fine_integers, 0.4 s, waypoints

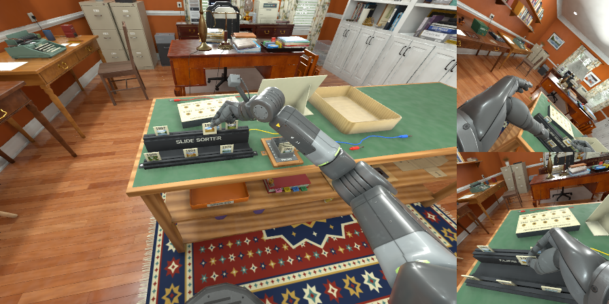R 620 -58 137, 10 71 -70, 99 -16 -3, 0, tips 15 39 124, 17 52 125, 7 44 64, -10 41 57, -21 40 52. L 325 370 336, 71 -67 -20, -69 -73 0, 96, tips 15 12 123, 21 -106 124, 4 -106 125, -13 -107 122, -28 -104 102. Base. Head -10 37. Camera 128 -14 482, 69 -14 -71, -18 -98 2
62049,-5777,13679,-19109,-16063,-7773,0,1482,3881,12395,1651,5208,12544,657,4358,6405,-966,4118,5709,-2140,4022,5207,32483,37015,33607,19772,-7871,16077,9600,1501,1199,12308,2111,-10565,12424,399,-10618,12530,-1256,-10690,12154,-2815,-10436,10223,0,0,0,-1797,6535

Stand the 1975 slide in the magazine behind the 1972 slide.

60233,-15471,13069,-19051,-16073,-7739,0,1580,4694,12111,1786,4455,12266,655,4490,6281,-1014,4239,5605,-2163,4189,5050,32475,37017,33602,19781,-7861,16081,9600,1500,1194,12310,2111,-10563,12425,399,-10616,12531,-1257,-10691,12154,-2816,-10435,10224,0,3,0,-1794,6536
